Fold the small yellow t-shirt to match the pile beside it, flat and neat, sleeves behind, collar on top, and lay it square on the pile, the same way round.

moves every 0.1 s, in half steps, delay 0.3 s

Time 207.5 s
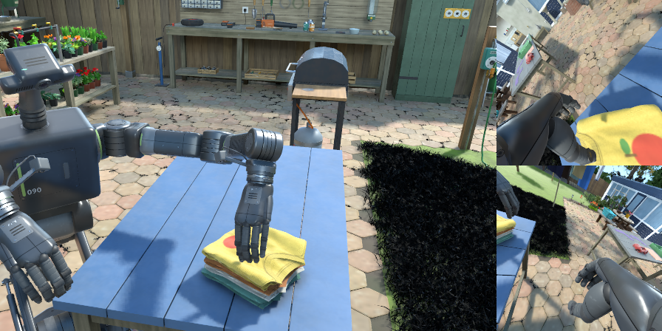C525 R422624395514598511579495439035t515522624i521572625m504572625r488573621l473574609e319601406 L509638446514599508534487593083t515502624i521405626m504404625r487404622l473404607e482614529

L501530497502514499500
L500534500502506499500
L500538500503502501500
L501538502504500501500
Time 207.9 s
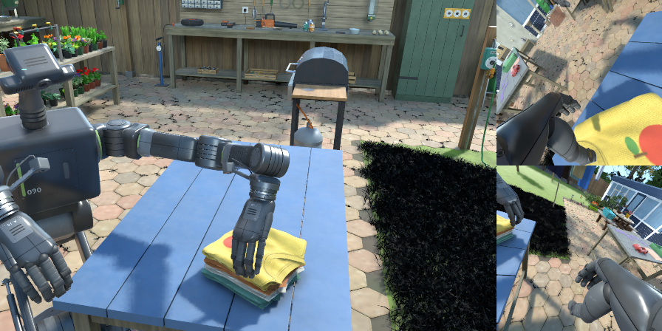C525 R422624395514598511579495439035t515522624i521572625m504572625r488573621l473574609e319601407 L509645443516598509550485585083t515502624i521405626m504404625r487404622l473404607e480615522

L501532502503498501500
L499518503503498501500
hold
hold
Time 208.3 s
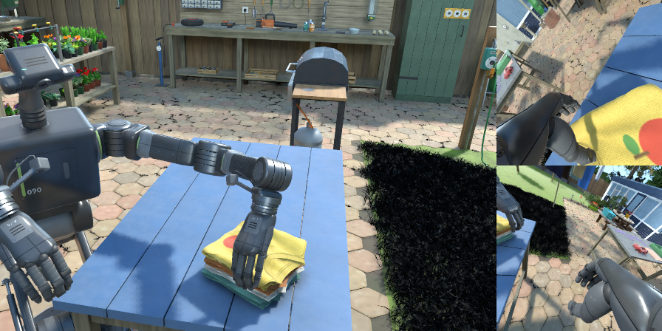C525 R422624395514598511579495439035t515522624i521572625m504572625r488573621l473574609e319601406 L510653443516598510553483583083t515502624i521405626m504404625r487404622l473404607e479619521

hold
hold
L498498501i500511501m500515500r500514500l497502501
Li501518501m500514501r499518500l496504502
Li502518500m499515499r497518500
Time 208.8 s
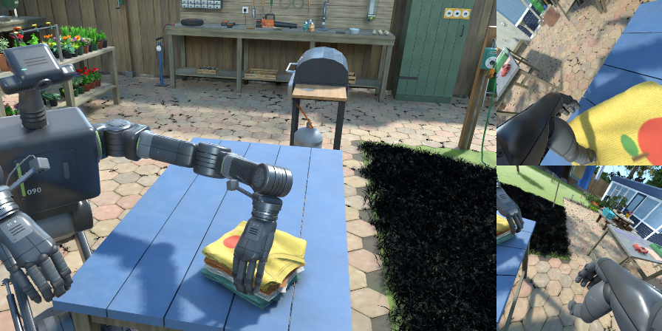C525 R422624395514598511579495439035t515522624i521572625m504572625r488573621l473574609e319601406 L510656443515598511552482584083t515502624i521405626m504404625r487404622l473404607e479620520

Li501518498m500516497r499515499
Li500518497m500515497r500514499l500501500
Li499516497m501514498r501513498
Li499514497m501512498r501513498l500502500
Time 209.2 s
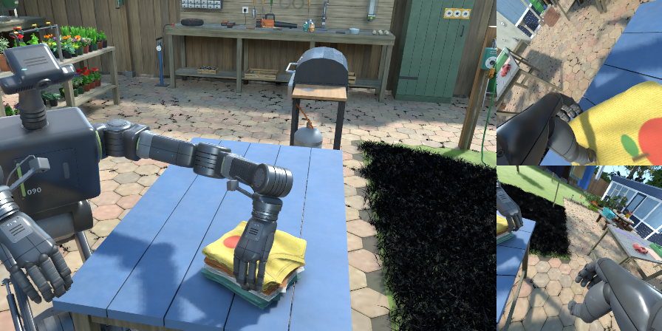C525 R422624395514598511579495439035t515522624i521572625m504572625r488573621l473574609e319601406 L510656443515598511552482584066t515502624i523423626m503420625r485422622l469408609e479620520

Li499513496m501512497r502512498l501505501
Li499513496m500512496r502512497l502506501
Li499512496m500512496r502511497l502507501
Lm500511496
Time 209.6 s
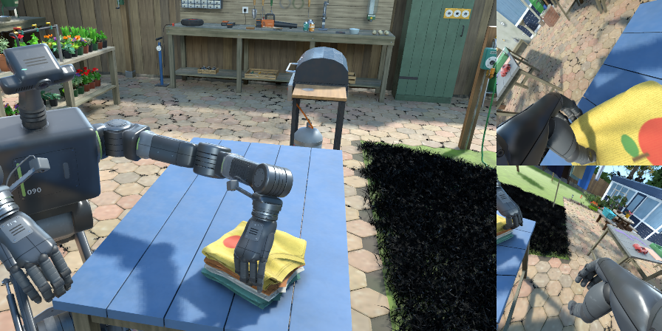C525 R422624395514598511579495439035t515522624i521572625m504572625r488573621l473574609e319601406 L510656443515598511552482584044t515502624i521445622m504441622r487441620l469411609e479620520

Ll501505500
Ll501504500
Ll501504499
Ll501503499
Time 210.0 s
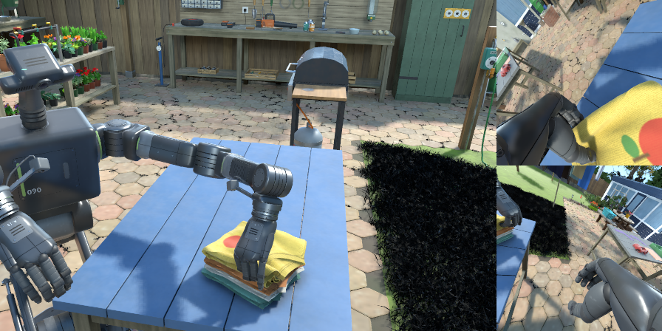C525 R422624395514598511579495439035t515522624i521572625m504572625r488573621l473574609e319601406 L510656443515598511552482584032t515502624i521457618m504453617r489452617l471418610e479620520

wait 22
L499498504
L500498506
L501498508
L501498508500502500500
L503498508
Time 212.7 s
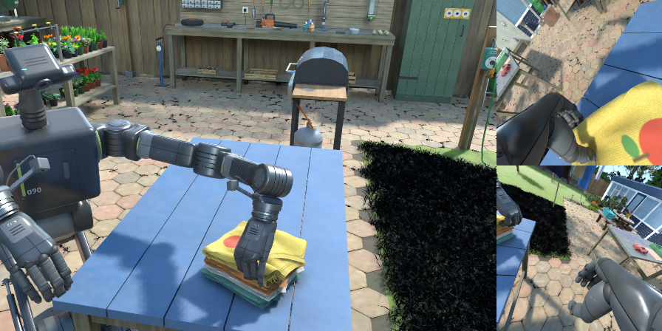C525 R422624395514598511579495439035t515522624i521572625m504572625r488573621l473574609e319601406 L510656443515598511552482584031t515502624i520457618m504455616r489452617l473424609e479620520

L503498508
L500496506505500496500
L499496503510500492500
L497496499511500490500
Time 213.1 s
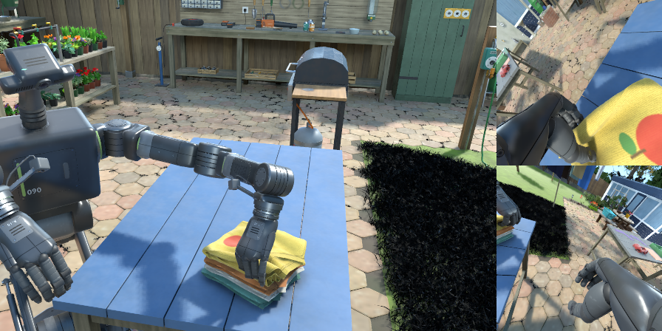C525 R422624395514598511579495439035t515522624i521572625m504572625r488573621l473574609e319601406 L511656444515598511553482583031t515502624i520457618m504455616r489452617l473424609e480620521

L496498499511500490500
L496498499513500489500
L497498499511500490500
L497496499506500494500
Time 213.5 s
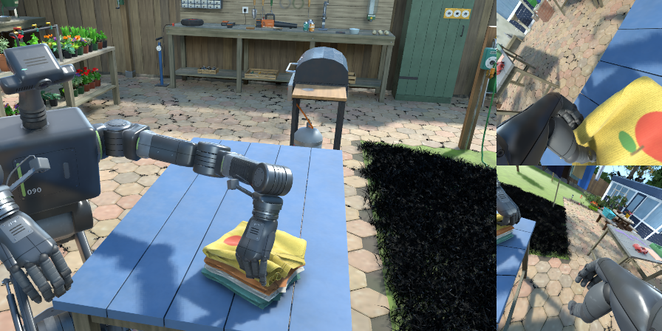C525 R422624395514598511579495439035t515522624i521572625m504572625r488573621l473574609e319601406 L511656445519597517552476582031t515502624i520457618m504455616r489452617l473424609e479618520

hold
hold
hold
hold
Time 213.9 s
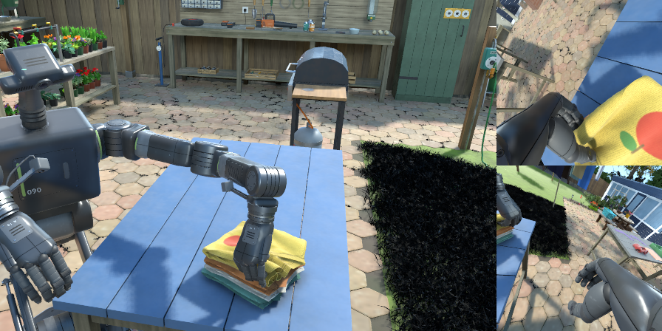C525 R422624395514598511579495439035t515522624i521572625m504572625r488573621l473574609e319601406 L511656445525594524550466580031t515502624i520457618m504455616r489452617l473424609e477617517

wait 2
L503498497497502497500
L509498490493504492500
L513498487492504490500
L513498489492504490500
L513496487492504490500
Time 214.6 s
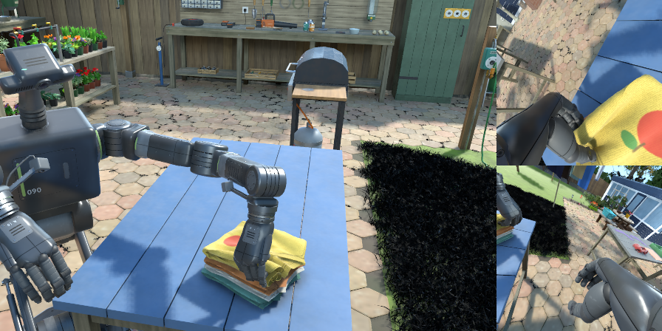C525 R422624395514598511579495439035t515522624i521572625m504572625r488573621l473574609e319601406 L512656444527594522550467580031t515502624i520457618m504455616r489452617l473424609e477617517

L513498487492504490500
L514498487492506490500
L513498489492506490500
L513498487490504489500
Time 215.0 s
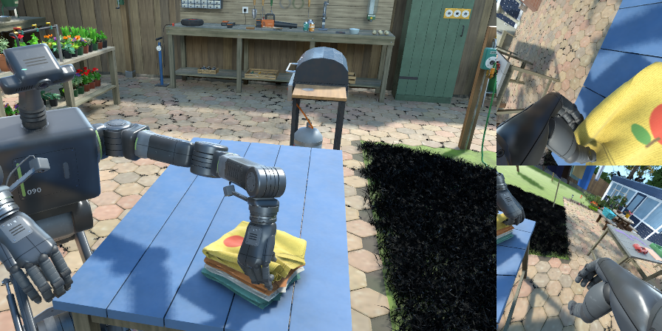C525 R422624395514598511579495439035t515522624i521572625m504572625r488573621l473574609e319601406 L516656441534593517550467580031t515502624i520457618m504455616r489452617l473424609e477617516

L513498487490504489500
L513498489490504491500
L513498489490504491500
L515500489488504489500
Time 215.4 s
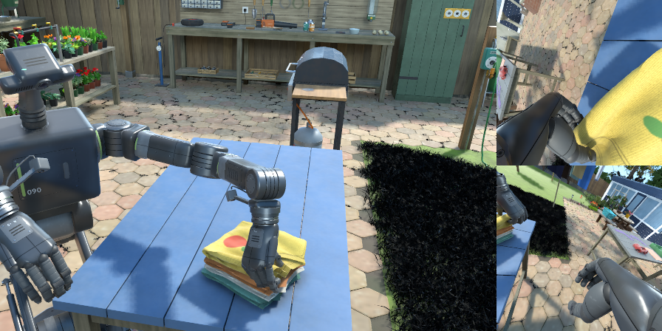C525 R422624395514598511579495439035t515522624i521572625m504572625r488573621l473574609e319601406 L519656438541591510550468580031t515502624i520457618m504455616r489452617l473424609e477618516

L515500489488504489500
L513498489490504491500
L511496488490504491500
L506498492494504494500
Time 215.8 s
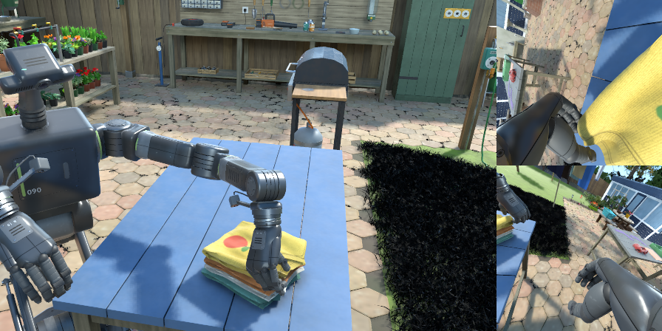C525 R422624395514598511579495439035t515522624i521572625m504572625r488573621l473574609e319601406 L523656435548588502551471581031t515502624i520457618m504455616r489452617l473424609e478619518

hold
hold
hold
hold
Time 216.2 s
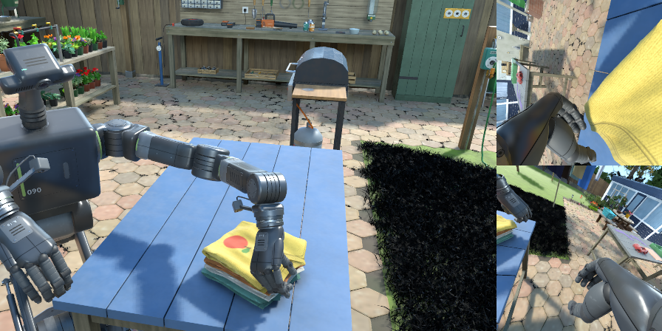C525 R422624395514598511579495439035t515522624i521572625m504572625r488573621l473574609e319601406 L526656432553585496551472581031t515502624i520457618m504455616r489452617l473424609e478620518

hold
hold
L497498503
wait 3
L496482501497500503500t500487500i501464507m498467509r499465505l500493500
L496466499493500504500t500490500i501462508m498461509r498466506l500488500
L497452499492498507500i500470505
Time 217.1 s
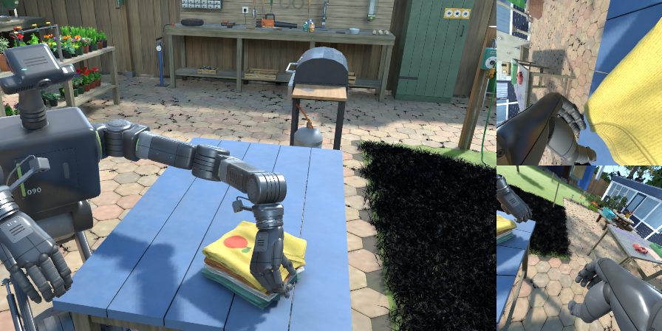C525 R422624395514598511579495439035t515522624i521572625m504572625r488573621l473574609e319601406 L525657432552585496551472581031t515502624i520457618m504455616r489452617l473424609e478621519

L496450501492498507500i499484500m502485501r500487500
L495446504491498510500
L494446508494496513500
L494444515497494516500i500499500m500499500
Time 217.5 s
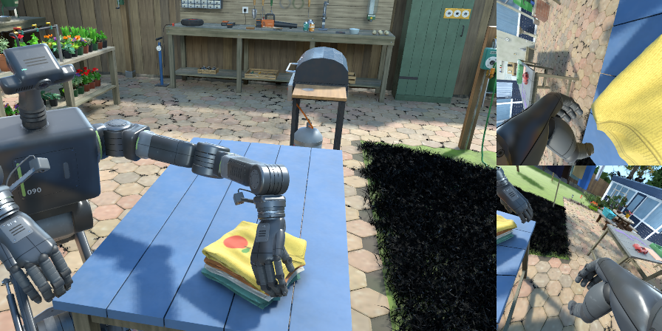C525 R422624395514598511579495439035t515522624i521572625m504572625r488573621l473574609e319601406 L525650432549587492552478583058t515492624i521421626m502418625r487419623l472412609e478619519

L488444521501494516500
L486446532501492516500
L483450544501492516500e510480528
L483454554501492516500e515484539
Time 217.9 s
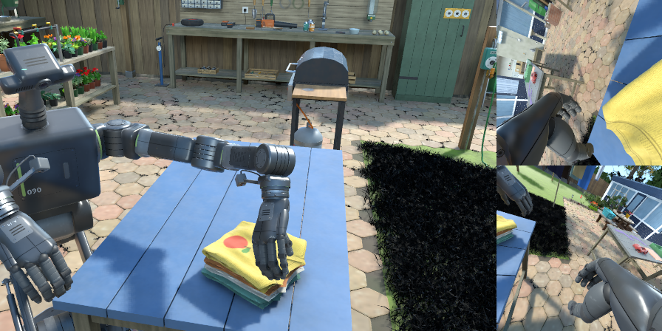C525 R422624395514598511579495439035t515522624i521572625m504572625r488573621l473574609e319601406 L524638435540591491551487585063t515492624i521415625m504415625r487414622l472411609e478612518

L481460557501494516500e515490544
L479466558501494515500
L481474555502494512500
L483478550501496510500
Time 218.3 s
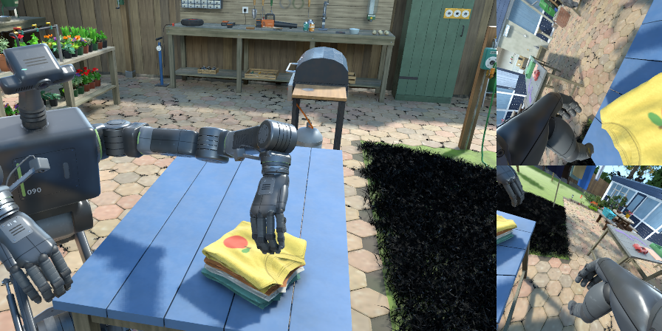C525 R422624395514598511579495439035t515522624i521572625m504572625r488573621l473574609e319601406 L520630443530595493548491588063t515492624i521415625m504415625r487414622l472411609e480610524

L485484543501496510500
L489490525
L492494509
hold
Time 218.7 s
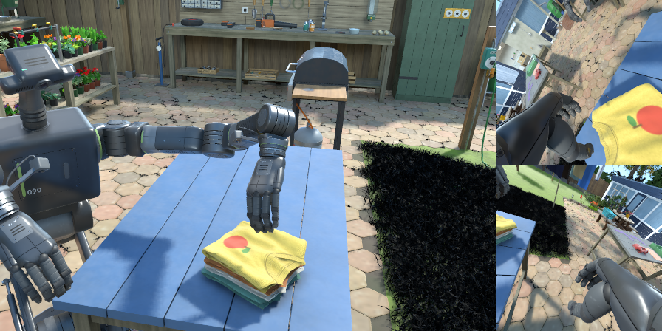C525 R422624395514598511579495439035t515522624i521572625m504572625r488573621l473574609e319601406 L517625454523597494545495589063t515492624i521415625m504415625r487414622l472411609e483610534

hold
hold
hold
L496504493502502499500t500502500i500497500m500497500r500498500l500498500
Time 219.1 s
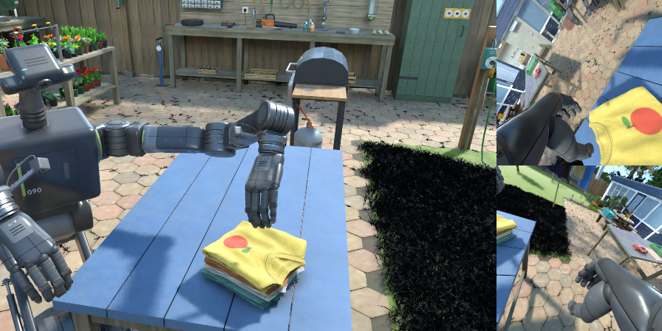C525 R422624395514598511579495439035t515522624i521572625m504572625r488573621l473574609e319601406 L516624456521598495544495590063t515492624i521415625m504415625r487414622l472411609e484610537

L492510484t500504500i500496500m500496500r500496500
L490516476504502501500l500498500
L489518474504504501500l500499500
L487520473506504500500
L486524471506504500500
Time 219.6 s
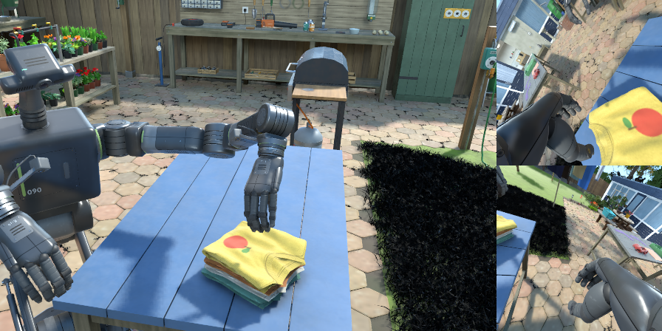C525 R422624395514598511579495439035t515522624i521572625m504572625r488573621l473574609e319601406 L515626454521598496545494589068t515495624i521412625m504412625r487411622l472409609e484611535

L486528471507506502500
L488532472507506502500
L489534474507506502500
L490536476506506500500
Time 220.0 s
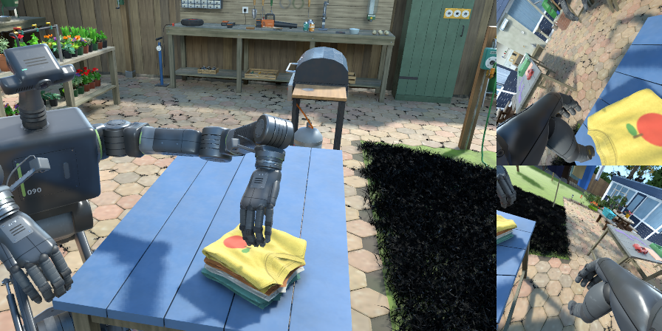C525 R422624395514598511579495439035t515522624i521572625m504572625r488573621l473574609e319601406 L513631448520598500548491587070t515496624i521411625m504411625r487410622l472409608e482611529

L489536480508506499500
L493536485509504501500
L495536491507504502500
L496538495507506502500
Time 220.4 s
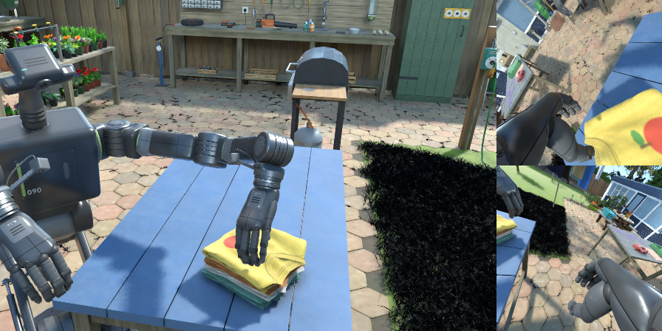C525 R422624395514598511579495439035t515522624i521572625m504572625r488573621l473574609e319601406 L511639442519598504552487584070t515496624i521411625m504411625r487410622l472409608e479612521

L497536499504504501500
L496534499504500501500
L499530503503500501500
L499526503503500501500
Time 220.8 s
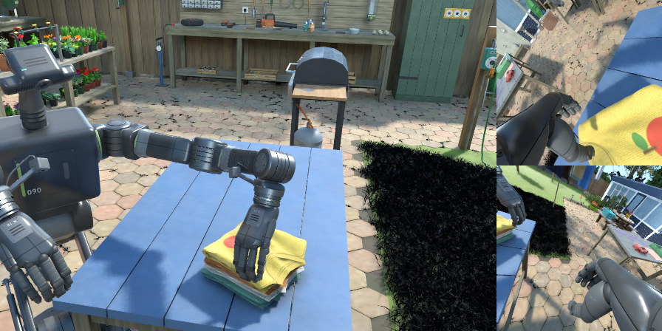C525 R422624395514598511579495439035t515522624i521572625m504572625r488573621l473574609e319601406 L511647440517598509555483581070t515496624i521411625m504411625r487410622l472409608e477614516

L501524502503498501500
L498520501
L498510501501500502500
hold
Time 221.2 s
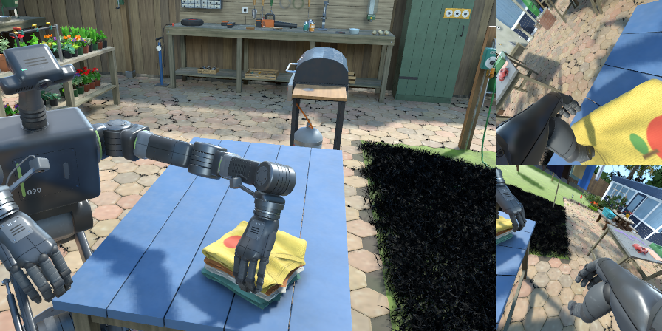C525 R422624395514598511579495439035t515522624i521572625m504572625r488573621l473574609e319601406 L511654440516598511555481581070t515496624i521411625m504411625r487410622l472409608e477617515

hold
hold
L497498505t500494500i500506500m500506500r500505500l500507501
L500498506501500497500t500488500i500511500m500511500r500510500l500513501
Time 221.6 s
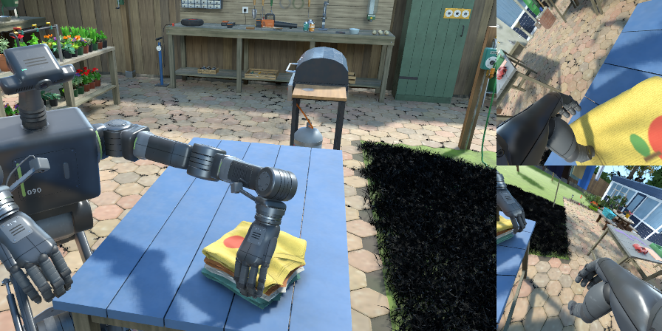C525 R422624395514598511579495439035t515522624i521572625m504572625r488573621l473574609e319601406 L511657440515598512555481581070t515496624i521411625m504411625r487410622l472409608e476618513

L501498508t500487500i500512500m500512500r500511500l500513500
L500496506504500499500t500488500i500512500m500512500r500512500l500510500
L501496508t500490500i500512500m500512500r500512500l500511500
L500496506501500497500t500491500i500512500m500512500r500513499l500511500
L500496506501500497500t500491500i500505500m500506500r500506499l500505500
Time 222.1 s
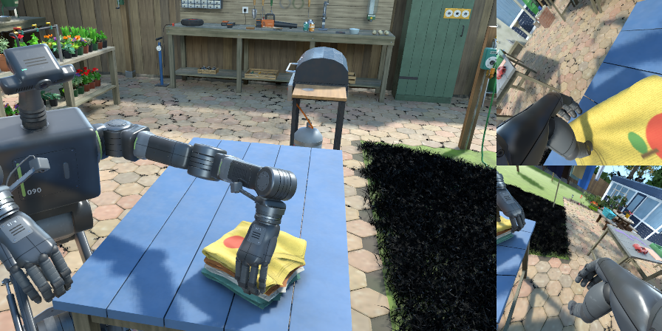C525 R422624395514598511579495439035t515522624i521572625m504572625r488573621l473574609e319601406 L511657441516598513555480581051t515486624i521421625m504421626r487419622l472421609e476618514

L500498506t500492500i500505500m500505500r500506500l500504500
L500496506502500499500t501486496i500509497m500505498r500508500l500506500
L503498508503500497500t503471489i499518494m501511496r500509500l500507500
L503496508t504468486i499519493m501511496r500507500l501506500
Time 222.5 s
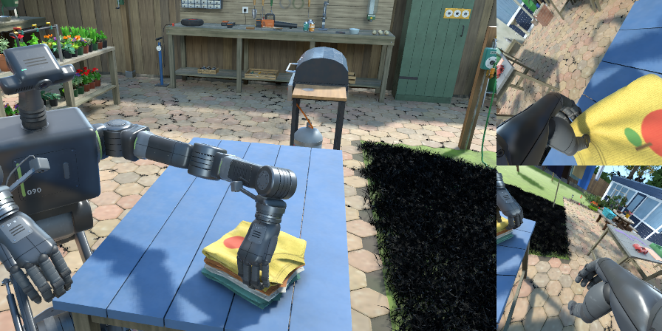C525 R422624395514598511579495439035t515522624i521572625m504572625r488573621l473574609e319601406 L512656442517597515555478581027t515476625i521434626m504434626r487433621l472433609e476618514

L501496508t502480491i500512496m500507498
L500496506502500499500t502485494i500511497m500505499r500503500l500503500
L500498506504500499500t501490496i500509498m500504499r500503500l500503500
L500498506t500494498i499507499m500503500r500504500l500503500
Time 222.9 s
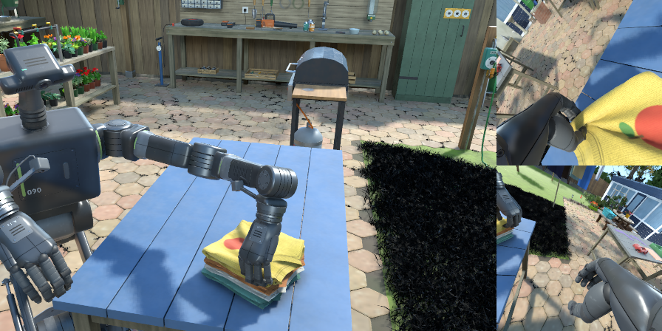C525 R422624395514598511579495439035t515522624i521572625m504572625r488573621l473574609e319601406 L513656443518597516555476580005t516462621i520442623m505441623r487441622l472439610e476617514

L501498508501500497500t500496499i500506499r500504500l500503500
L501496508501500497500t500498500i500504499m500502500
L501496508t499499500i500503499m500502500r500503499l500502500
L501496508504500499500t499499500i500502500m500501500
